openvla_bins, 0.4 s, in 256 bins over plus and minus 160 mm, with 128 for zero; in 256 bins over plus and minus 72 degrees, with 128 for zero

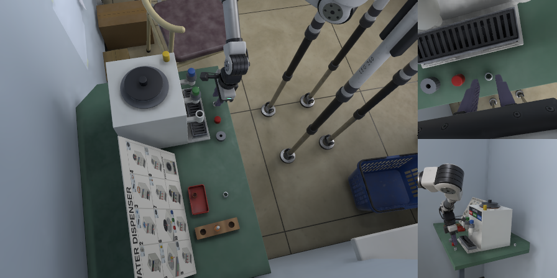R 32 -154 1201, -25 37 89, -20 -92 33, 31. Base. Camera 1121, 5 -35 -94

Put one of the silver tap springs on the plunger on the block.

126 131 138 128 128 128 72 128 128 128
